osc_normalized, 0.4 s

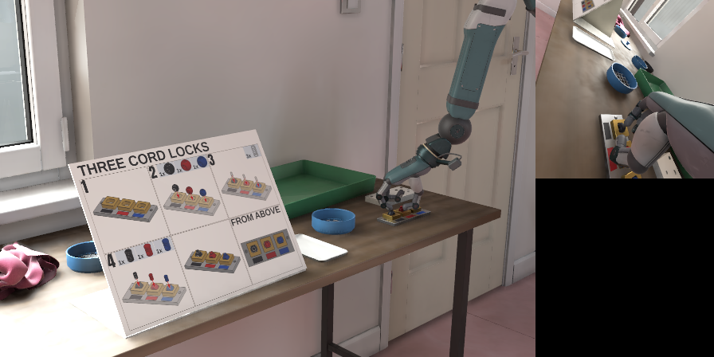R 550 61 23, 5 -3 -100, 99 14 5, 11, tips 18 30 106, 17 68 110, 6 43 74. Base. Camera 551 1752 563, 18 -95 -27, -98 -18 0

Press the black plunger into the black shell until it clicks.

[0.002, -0.004, 0.018, 0.000, 0.000, 0.000, 0.76, 0.000, 0.000, 0.000, -0.001, -0.019, -0.017, 0.000, 0.000, 0.000, 0.000, 0.000, 0.000]
